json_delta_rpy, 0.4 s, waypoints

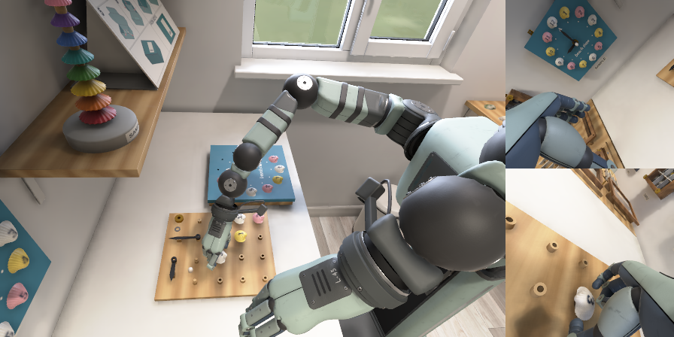R 584 -73 20, -1 1 -100, 56 83 0, 30, tips 13 10 91, 13 68 91, 5 36 63, -8 34 56. L 527 194 334, 0 0 -100, -100 0 0, 81, tips 13 10 103, 18 -89 104, 3 -89 105, -11 -90 102. Base. Camera 615 303 672, -19 -72 -67, -98 19 7

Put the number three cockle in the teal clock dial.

{"right": {"position": {"x": 0.0, "y": 0.0, "z": -4.0}, "rotation": {"roll": -0.3, "pitch": -0.6, "yaw": -0.5}, "grip": 0.34, "thumb": {"thumb_x": -0.1, "thumb_y": 2.0, "thumb_z": -0.5}, "index": {"index_x": 0.5, "index_y": -3.5, "index_z": 0.0}, "middle": {"middle_x": 0.0, "middle_y": 0.0, "middle_z": 0.1}, "ring": {"ring_x": -0.1, "ring_y": 0.1, "ring_z": 0.1}}, "left": {"position": {"x": -0.3, "y": -0.4, "z": 0.3}, "rotation": {"roll": 0.0, "pitch": -0.1, "yaw": 0.0}}, "base": {"forward": -0.5, "left": -0.1, "turn_left": 0.0}}
